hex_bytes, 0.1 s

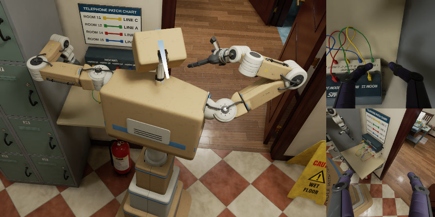R 213 797 1031, -45 60 66, 77 -12 63, 126, tips 0 -74 146, 0 74 147. L -469 1147 1294, 2 95 32, -100 0 8, 36, tips 0 26 146, 0 -26 147. Base. Camera 1383, 3 74 67, 100 -4 0

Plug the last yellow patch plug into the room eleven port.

8008008008008008000008008008008008008008738547CA800800800B86800800800800800800800800800
